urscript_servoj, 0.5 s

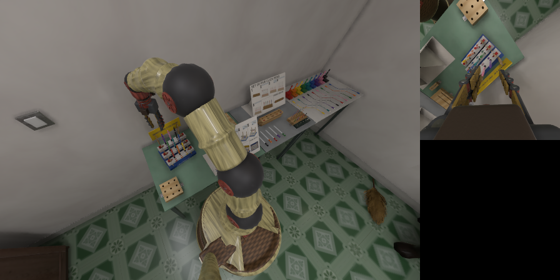R joints -9 17 22 79 0 63 -130, 652 94 347, -1 -1 -100, 66 75 -1, 48. Torso joints 249. Camera 37 151 969, 46 -33 -82, -58 -82 0
servoj([-0.1518, 0.2998, 0.3790, 1.3716, -0.0079, 1.0926, -2.2621])
rq_move(162)
set_torso([0.249])

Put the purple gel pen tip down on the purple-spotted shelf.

servoj([-0.1415, 0.2793, 0.3923, 1.3991, -0.0017, 1.0688, -2.2752])
rq_move(215)
